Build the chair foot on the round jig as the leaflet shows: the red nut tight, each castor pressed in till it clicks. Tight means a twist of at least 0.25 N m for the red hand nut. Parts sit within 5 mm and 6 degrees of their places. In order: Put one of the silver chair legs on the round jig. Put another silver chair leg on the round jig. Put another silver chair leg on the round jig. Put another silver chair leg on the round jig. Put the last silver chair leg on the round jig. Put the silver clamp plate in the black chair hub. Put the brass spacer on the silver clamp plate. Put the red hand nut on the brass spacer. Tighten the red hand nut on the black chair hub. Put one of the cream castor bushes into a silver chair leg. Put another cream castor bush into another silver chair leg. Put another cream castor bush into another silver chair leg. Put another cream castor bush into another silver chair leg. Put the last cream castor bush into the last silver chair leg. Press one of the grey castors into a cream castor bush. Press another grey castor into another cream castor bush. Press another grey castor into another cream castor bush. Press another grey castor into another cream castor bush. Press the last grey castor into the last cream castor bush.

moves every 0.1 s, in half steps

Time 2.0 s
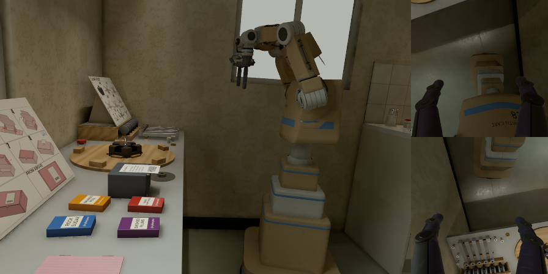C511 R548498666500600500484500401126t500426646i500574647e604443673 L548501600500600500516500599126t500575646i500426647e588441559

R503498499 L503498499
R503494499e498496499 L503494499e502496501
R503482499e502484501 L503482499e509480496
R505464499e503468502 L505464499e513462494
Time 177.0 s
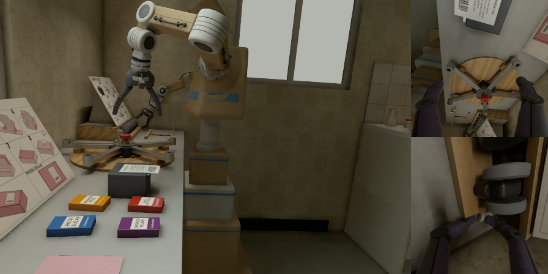C511 R387582726446584497416446508017t500484646i500517647e474497722 L443528483489595529406500466126t500575646i500426647e500467444

R510498499
hold
Ri500498499
Ri500497499
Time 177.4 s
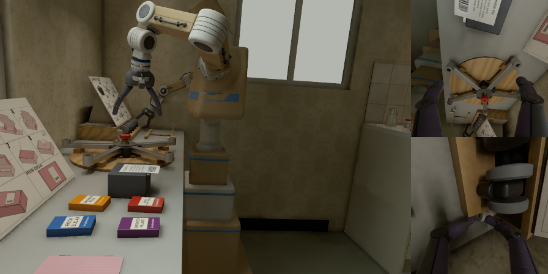C511 R388582725446584497416446507018t500484646i500518647e475496723 L443528483489595529406500466126t500575646i500426647e500467444

R504498500
R511498502
R518498501i500497499
R522498501
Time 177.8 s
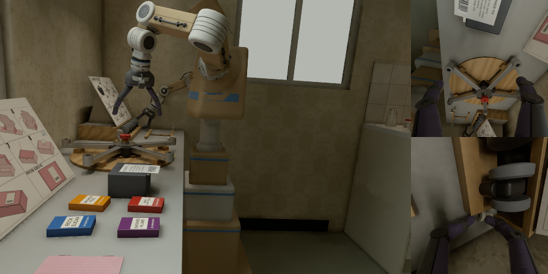C511 R389582726446584497416446507016t500484646i500517647e476496723 L443528483489595529406500466126t500575646i500426647e500467444

R523498500
R522498501
R521498500
R521498500i500498500
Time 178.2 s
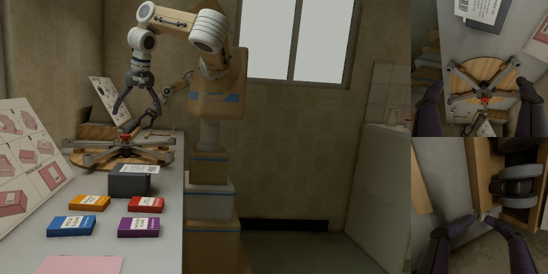C511 R394582726446584497416446507016t500484646i500516646e480494724 L443528483489595529406500466126t500575646i500426647e500467444

R522496501
R523498500i500498500
R523498497
R521498496
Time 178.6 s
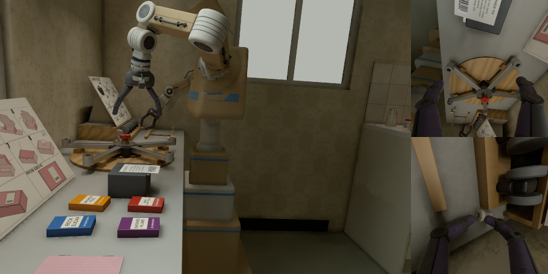C511 R398582726446584497416446507016t500483646i500516647e483491726 L443528483489595529406500466126t500575646i500426647e500467444

R522498494
R520498493
R519498495
R511494497
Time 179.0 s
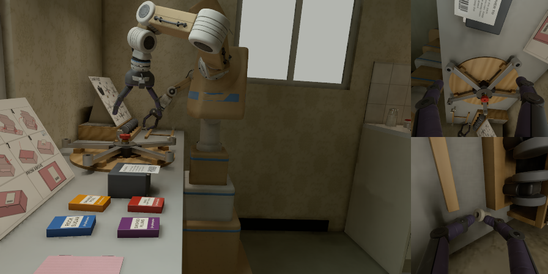C511 R402582725446584497416446508015t500484646i500515647e485489726 L443528483489595529406500466126t500575646i500426647e500467444

R503490499i500501500
R498486499
R500482500
R502478501
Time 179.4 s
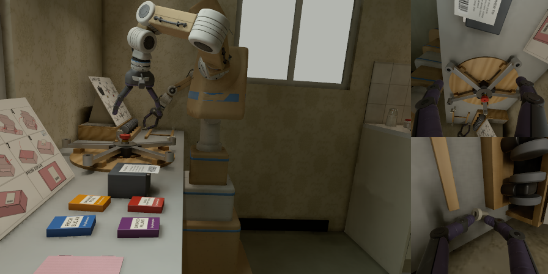C511 R402580725446584497416446507016t500483646i500515647e486488727 L443528483489595529406500466126t500575646i500426647e500467444

R503478499
R501486498
hold
R500496500
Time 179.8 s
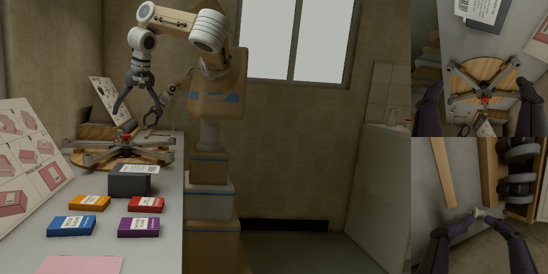C511 R402577725446584497416446507016t500483646i500516647e487487727 L443528483489595529406500466126t500575646i500426647e500467444

hold
hold
hold
R501484498512478491500t500490500i500510500
R501472498527454481500
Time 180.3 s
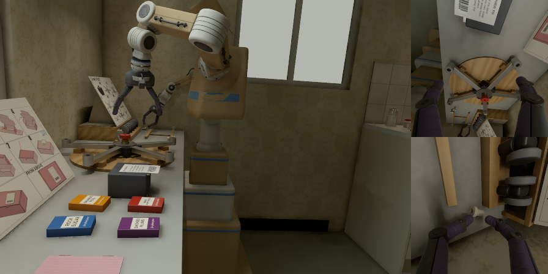C511 R402575725449586496414449495025t500478646i500520647e486487727 L443528483489595529406500466126t500575646i500426647e500467444

R499472497540438475500
R500480493546434476500i500504500
R501486491550430481500
R503492490554428487500
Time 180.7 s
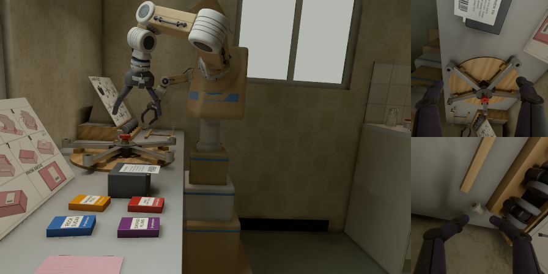C511 R402572724462592506424472442036t500473646i500526647e480489725 L443528483489595529406500466126t500575646i500426647e500467444

R502496492555428497500
R504500493551434504500
R506504494542446508500
R505504496529460510500
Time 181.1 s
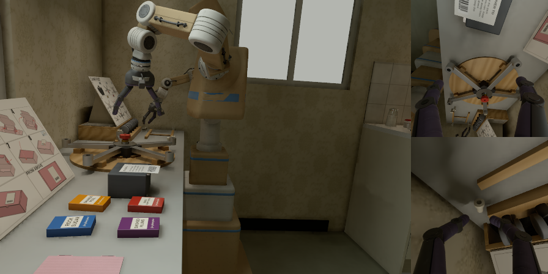C511 R402573723455587518457496410036t500473646i500526647e482489726 L443528483489595529406500466126t500575646i500426647e500467444

R504502498517478507500
hold
R502498501500498500500
R502498501
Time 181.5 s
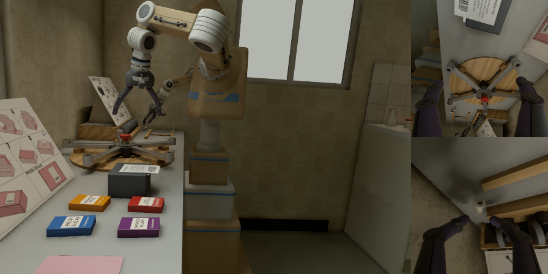C511 R402573723452586519464500407036t500473646i500526647e483488726 L443528483489595529406500466126t500575646i500426647e500467444

R503498499500500500500
hold
hold
R500520500
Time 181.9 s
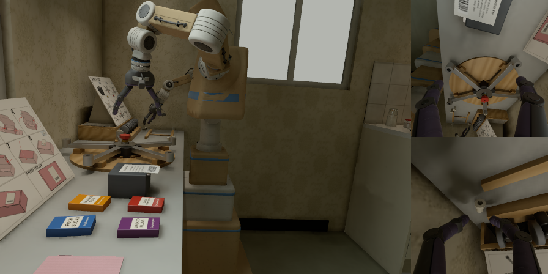C511 R402574723452585519464500407036t500473646i500526647e483488726 L443528483489595529406500466126t500575646i500426647e500467444

R500542500501500503500
R500548500
R502536501
R503520499
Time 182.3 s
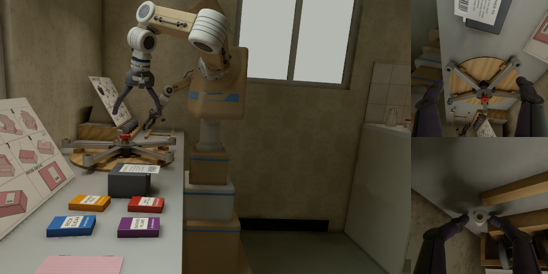C511 R402583723451585519464500407036t500473646i500526647e481492725 L443528483489595529406500466126t500575646i500426647e500467444

hold
R501498498
Rt500506500i500494500
Rt500505500i500497500
Rt500504499i500493498
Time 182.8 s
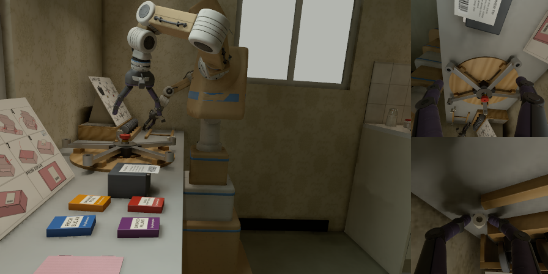C511 R402584723451585519464500407029t500478646i500523647e481493725 L443528483489595529406500466126t500575646i500426647e500467444

Rt500504500i500495500
Rt500504500
Ri500497501
Rt500504500i500495500
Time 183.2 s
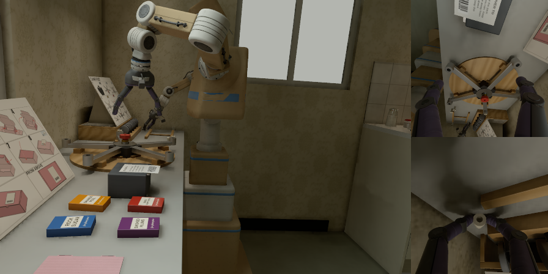C511 R402584723451585519464500407021t500481646i500519647e481493725 L443528483489595529406500466126t500575646i500426647e500467444

Rt500502499i500496498
Rt500505498i500492497
Rt500508497i500487495
Ri500488496
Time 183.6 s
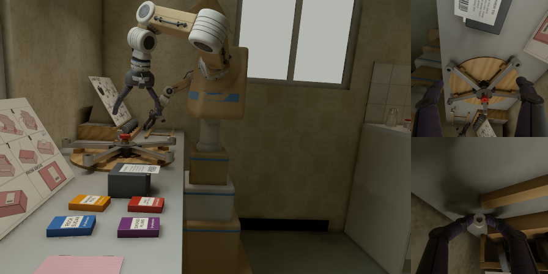C511 R402584723451585519464500407018t500482646i500517646e481493725 L443528483489595529406500466126t500575646i500426647e500467444

Rt500509497i500488496
hold
hold
R503464499t500508497
R503436499
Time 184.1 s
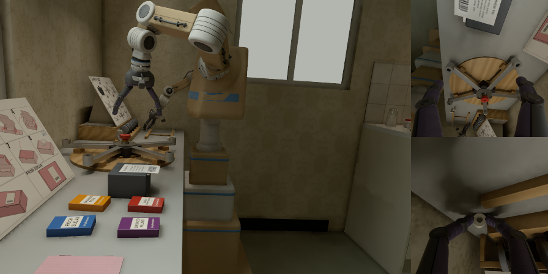C511 R402581723451585519464500407018t500483646i500517646e482492725 L443528483489595529406500466126t500575646i500426647e500467444

R502450501
R502480501
hold
hold
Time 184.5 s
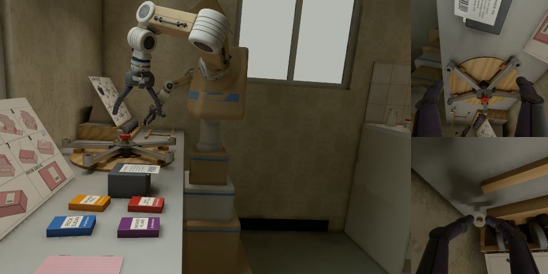C511 R402575723451585519464500407017t500483646i500517646e483489726 L443528483489595529406500466126t500575646i500426647e500467444

hold
B499502500
B497507500
B495515500
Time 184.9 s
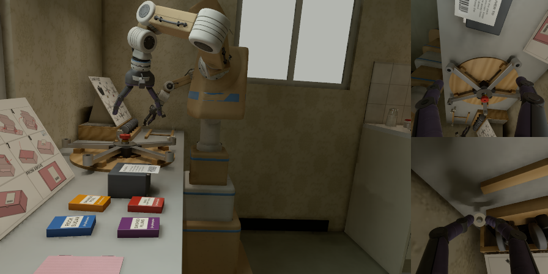C511 R402575722451585519464500407017t500483646i500517646e484489725 L444528482490595529406500466126t500575646i500426647e501467443

B492524500
B489531500
B486539500
B484546500
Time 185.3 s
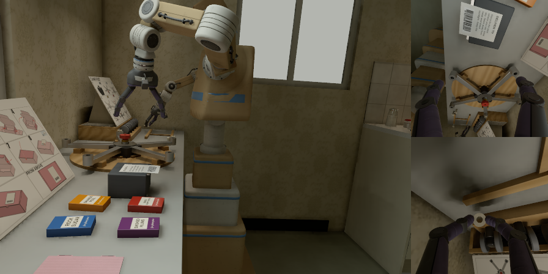C511 R408575709451585519464500407017t500483646i500517646e489489712 L449528470489595529406500466126t500575646i500426647e506467430

B483550500
B481554500
B480558500
B479559500
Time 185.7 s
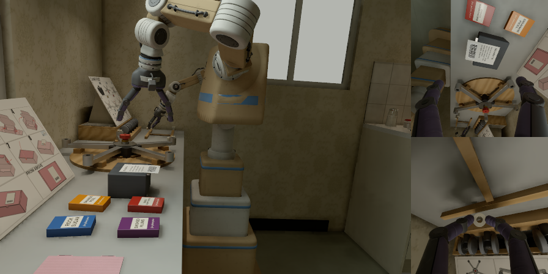C511 R417575687451585519464500407017t500483646i500517646e498489690 L459528447489595529406500466126t500575646i500426647e515467408

B479560501
B479561501
B480559500
B480556500
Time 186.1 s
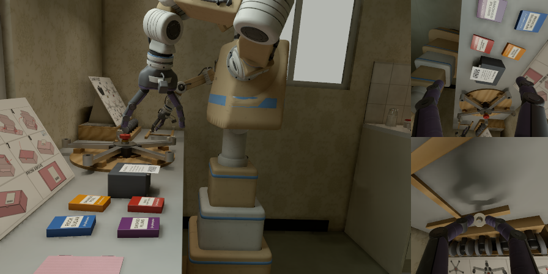C511 R427575663451585519464500407017t500483646i500517646e508489666 L469528423489595529406500466126t500575646i500426647e526467384

B481552500
B484546500
B486540500
B489533500
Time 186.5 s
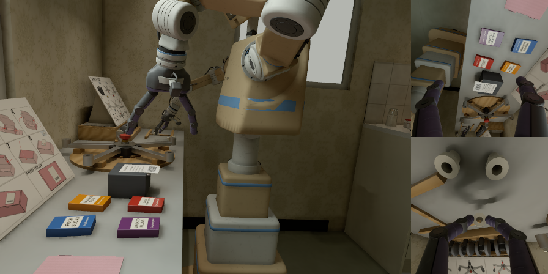C511 R436575643451585519464500407017t500483646i500517646e517489647 L477528403489595529406500466126t500575646i500426647e534467365

B491525500
B494517500
B497509500
hold
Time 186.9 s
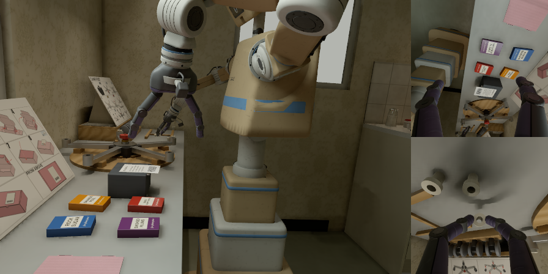C511 R439575636451585519464500407017t500483646i500517646e520489639 L481528395489595529406500466126t500575646i500426647e537467357

hold
hold
hold
hold
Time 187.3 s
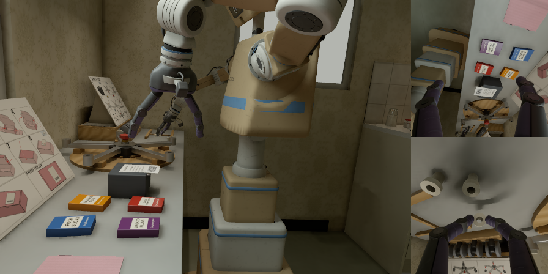C511 R439575636451585519464500407017t500483646i500517646e520489639 L480528396489595529406500466126t500575646i500426647e537467357

hold
hold
R498466487499506495500
R492434470495514488500
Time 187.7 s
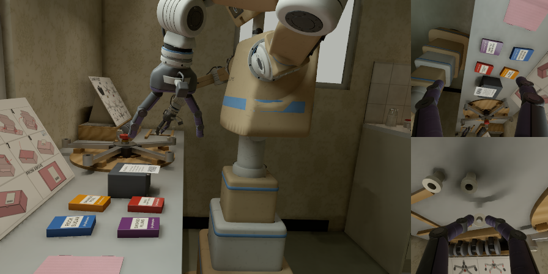C511 R438571634453586520461500408017t500483646i500517646e519489639 L480528396489595529406500466126t500575646i500426647e537467357

R484420444491524483500
R478426423487528479500e396514461
R476440422489526480500e390484455
R480456435492522482500e405454457
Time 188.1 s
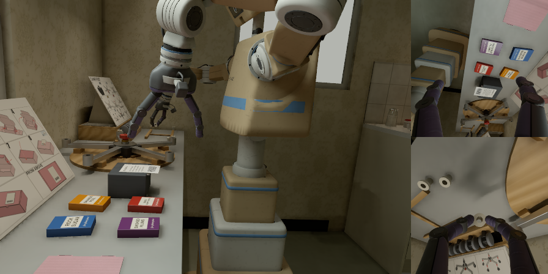C511 R434558620468593519446499416017t500483646i500517646e503489633 L480528396489595529406500466126t500575646i500426647e537467357

R484468447495518485500e425442462
R487474451494518487500e436442459 Le497500501
R485474441490520485500e435446449
R477470415485528482500e422444427
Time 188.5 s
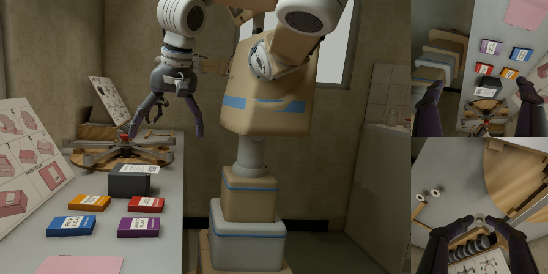C511 R431553608481597516434500425017t500483646i500517646e489477625 L480528396489595529406500466126t500575646i500426647e537467357

R468468392480534479500e414442405
R465470381476538477500e419444389
R465474376474538478500e432452385
R467478377472538481500e445468388
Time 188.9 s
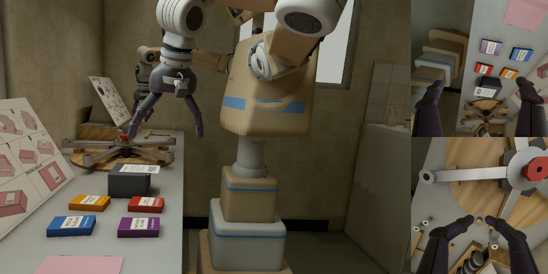C511 R424548582499600502416501446017t500483646i500517646e473466603 L480528396489595529406500466126t500575646i500426647e537467357

R468482380470538485500e456488396
R468488380469538487500e464506406
R469494381468538488500e473518415
R469496378467538490500e476532426
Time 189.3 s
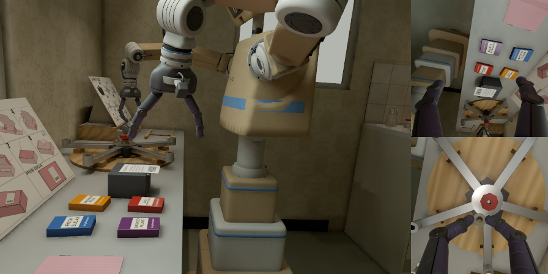C511 R416546555507598480404501472017t500483646i500517646e466465584 L480528396489595529406500466126t500575646i500426647e537467357

R469498378466538492500
R469502381465540496500
R471506382466540499500
R471510382465540501500
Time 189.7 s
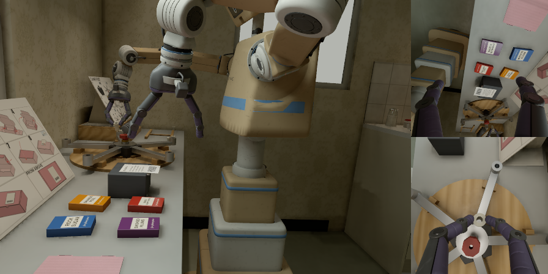C511 R409546529501590456400501500017t500483646i500517646e463473573 L480528396489595529406500466126t500575646i500426647e537467357

R471514382464538502500
R471520382464538507500
R472524385466540508500
R472532387466540511500
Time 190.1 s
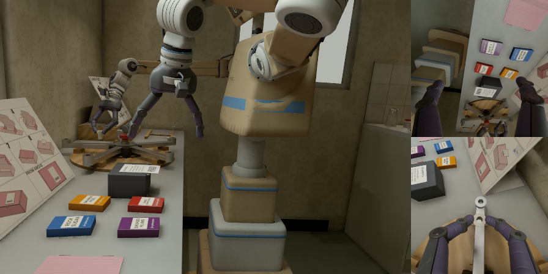C511 R402551502484577438404502527017t500483646i500517646e462486571 L480528396489595529406500466126t500575646i500426647e537467357

R475538403470536513500
R482546432477528512500
R490542462484520507500
R496524486493510505500
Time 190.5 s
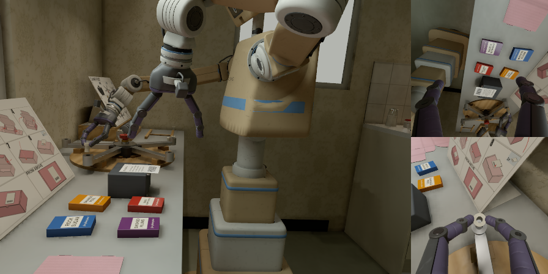C511 R398560489469567432410502543017t500483646i500517646e465501568 L480528396489595529406500466126t500575646i500426647e537467357

hold
hold
hold
R502498504499500502500
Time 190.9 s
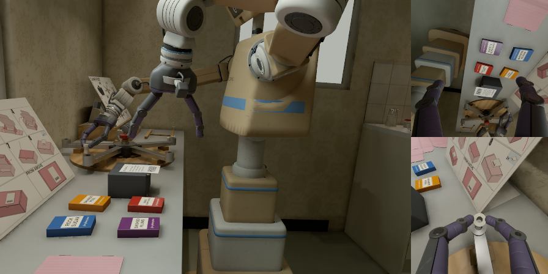C511 R398561489468566432410501543017t500483646i500517646e465502568 L480528396489595529406500466126t500575646i500426647e537467357

hold
R505500503503500499500
R505504503505500499500
R503504502504500498500
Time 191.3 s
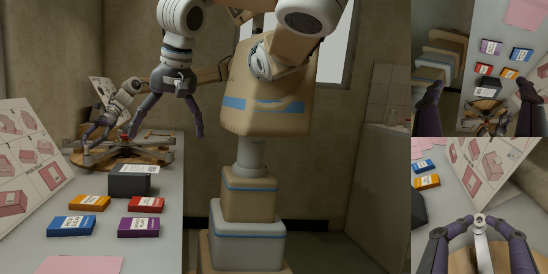C511 R398562489468568433410501543017t500483646i500517646e465502568 L480528396489595529406500466126t500575646i500426647e537467357

hold
hold
hold
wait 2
R505496503
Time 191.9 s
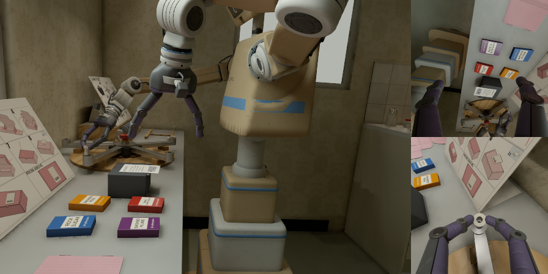C511 R398562489469568434410501543017t500483646i500517646e465502567 L480528396489595529406500466126t500575646i500426647e537467357

hold
R504498505
hold
hold
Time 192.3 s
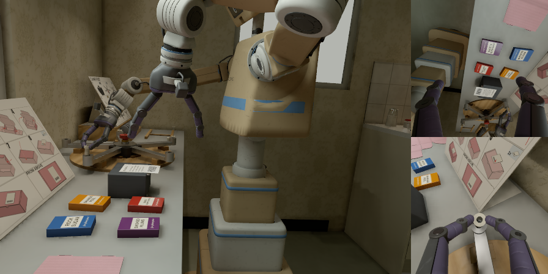C511 R398562489469568434410501543017t500483646i500517646e465502567 L480528396489595529406500466126t500575646i500426647e537467357

R503500502499500502500
R503502502497500505500
R503506502
R505510503
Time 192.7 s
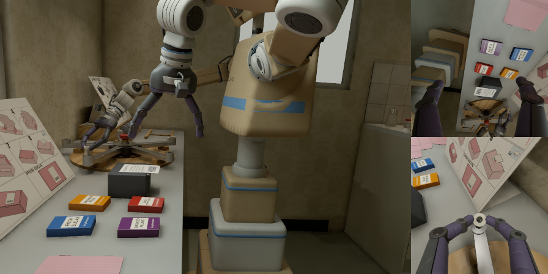C511 R398563489467566433410500543017t500483645i500517646e465503568 L480528396489595529406500466126t500575646i500426647e537467357

R503510502
hold
hold
hold
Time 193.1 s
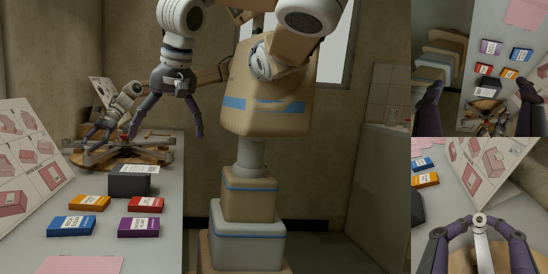C511 R398564489467566433410500543015t500484645i500515646e466504568 L480528396489595529406500466126t500575646i500426647e537467357

R505514503
R503524502t500506498i500492497
R505520503t500501500i500499500
R503508502t500497501i500503501
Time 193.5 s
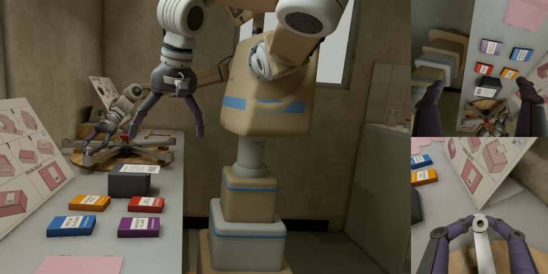C511 R398567489467566432410500543012t500486644i500514645e466506567 L481528396489595529406500466126t500575646i500426647e537467357

Rt500495501i500505501
Rt500492501i500507501
Rt500488502i500512501
Rt500493501i500514502
